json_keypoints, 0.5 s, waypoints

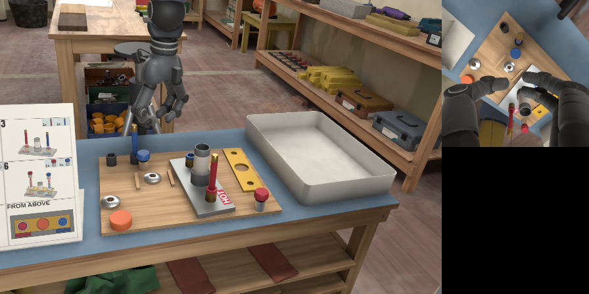R 840 47 173, 7 3 -100, 29 -96 -1, 21, tips 0 -23 158, 15 21 159, -15 21 160. Camera 131 467 582, 65 -58 -50, -62 -78 9
{"arm": {"points": [832.4, 43.4, 292.3, 834.5, 66.2, 172.7, 846.3, 27.1, 172.5], "thumb": [0.0, -22.6, 157.9], "index": [15.2, 20.9, 159.5], "middle": [-15.2, 20.6, 159.6]}}

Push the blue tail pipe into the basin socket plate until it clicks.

{"arm": {"points": [914.9, 64.4, 274.1, 922.3, 88.6, 155.0, 935.9, 49.5, 155.1], "thumb": [0.0, -22.6, 158.9], "index": [15.2, 21.6, 159.8], "middle": [-15.2, 21.4, 159.9]}}
